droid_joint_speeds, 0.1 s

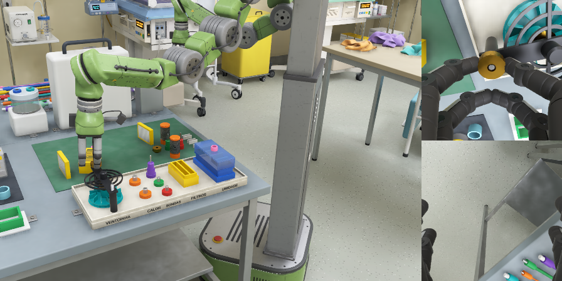R joints 0 -26 72 70 112 157 23, 443 -193 117, 0 0 -100, 1 100 0, 126, tips 18 -74 147, 18 74 147, -18 74 147, -18 -74 147. L joints 66 33 21 51 138 126 16, 329 718 95, 7 6 -100, -57 82 0, 19, tips 18 17 146, 18 -18 146, -18 -5 141, -18 5 141. Torso joints 706. Base. Camera -283 1585 650, 28 -86 -43, -95 -32 3

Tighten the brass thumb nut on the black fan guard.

[0.00, 0.00, 0.00, 0.00, 0.00, 0.00, 0.00, 0.00, 0.000, 0.000, 0.000, 0.000, 0.000, 0.000, 0.000, 0.000, 0.000, 0.000, 0.000, 0.000, 0.01, -0.01, 0.19, -0.30, 0.09, 0.05, -2.12, 0.96, 0.000, 0.000, 0.000, 0.000, 0.000, 0.000, 0.000, 0.000, 0.000, 0.000, 0.000, 0.000, 0.000, 0.000, 0.000, 0.00]
